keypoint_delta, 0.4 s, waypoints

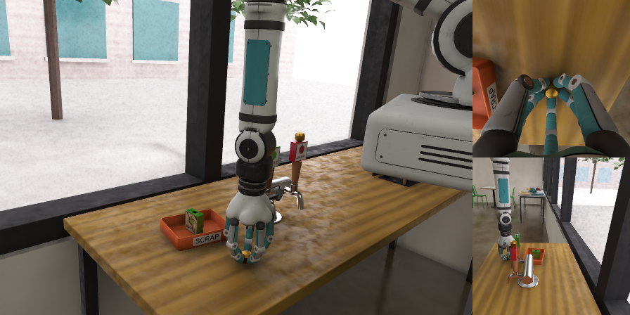R 53 443 752, 0 100 0, -15 0 -99, 23, tips 0 -19 148, 19 -6 148, 12 16 148, -11 16 148, -18 -6 148. Base. Camera 464, 2 28 96, 100 -7 0

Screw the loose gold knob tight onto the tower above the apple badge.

R500501500497499482503499518t500518489i478507485m485481484r514480484l523507484 B500500500
